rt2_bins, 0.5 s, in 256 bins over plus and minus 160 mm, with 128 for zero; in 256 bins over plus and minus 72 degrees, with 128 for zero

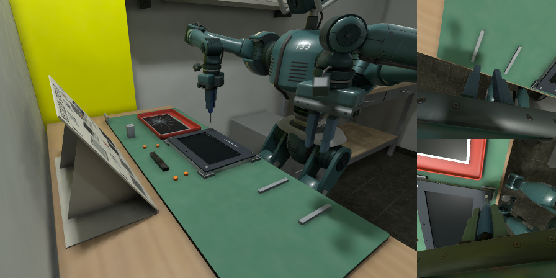R 351 -138 129, 0 0 -100, -89 -45 0, 18. L 374 360 182, 0 0 -100, 21 -98 0, 22. Base. Camera 793 647 392, -44 -80 -41, -88 48 2

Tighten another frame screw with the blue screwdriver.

0 129 129 128 128 128 202 254 128 128 128 128 128 128 205 128 128 128
